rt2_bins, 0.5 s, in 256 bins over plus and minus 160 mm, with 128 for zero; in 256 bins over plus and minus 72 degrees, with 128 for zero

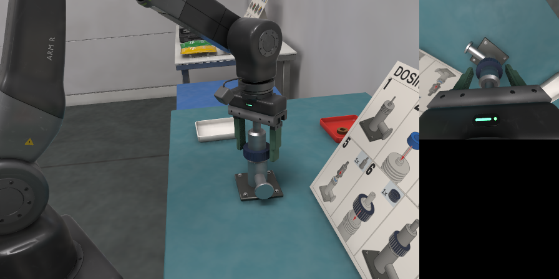R 506 -118 95, 0 0 -100, -11 99 0, 74. Camera 16 -578 461, 56 70 -45, 76 -65 -7

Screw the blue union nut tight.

0 128 128 145 128 128 128 83
